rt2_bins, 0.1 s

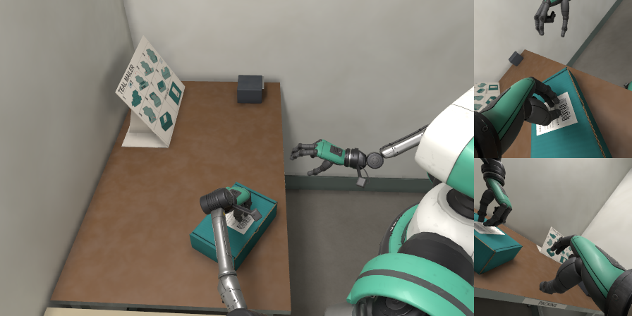R 447 -248 142, 67 25 -70, 66 23 72, 73, tips 15 3 124, 24 90 125, 7 91 125, -10 40 66, -22 39 59. L 505 10 103, 1 -5 -100, -20 98 -5, 9, tips 15 -34 125, 24 -58 125, 6 -58 125, -10 -40 66, -21 -39 60. Base. Camera 95 554 1028, 43 -56 -71, -80 -60 -2

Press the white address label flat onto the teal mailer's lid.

0 128 128 128 128 128 128 61 128 128 128 128 128 128 128 128 128 128 128 128 128 128 128 133 128 126 128 128 128 233 128 127 127 128 128 128 128 128 128 128 128 128 128 128 128 128 128 128
